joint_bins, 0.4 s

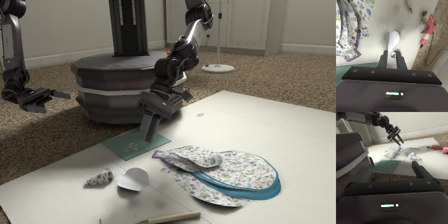R joints -1 51 -65 60 19 72 -137, 300 -248 156, 40 92 -7, 91 -40 -11, 110. L joints 11 16 -27 70 -30 -34 -74, 534 92 122, 42 -35 -84, 64 -54 55, 23. Torso joints 202. Camera 1169 144 449, -93 2 -37, 3 100 -3

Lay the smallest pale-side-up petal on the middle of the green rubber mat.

128 128 127 128 130 128 130 255 128 128 127 128 128 128 129 53 101
